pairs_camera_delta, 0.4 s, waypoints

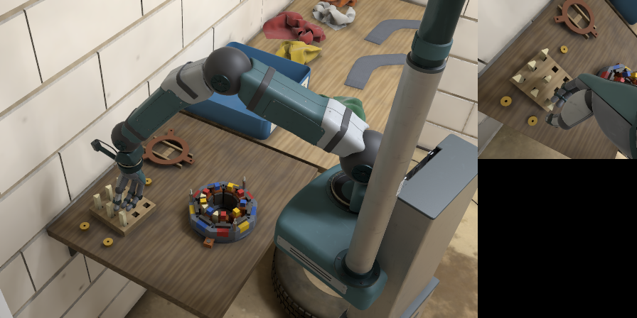R -316 126 1473, -39 90 18, 44 1 90, 25, tips 15 27 124, 24 67 125, 6 67 125. Base. Camera 1214, 5 -73 -68

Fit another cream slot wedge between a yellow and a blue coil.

position x=+0 y=+19 z=+17 rotation rx=+0.0 ry=-0.1 rz=-0.1 grip=-5 thumb thumb_x=+0 thumb_y=+5 thumb_z=+0 index index_x=+0 index_y=-3 index_z=+0 middle middle_x=+0 middle_y=-4 middle_z=+0 | base forward=+0 left=+0 turn_left=+0.0
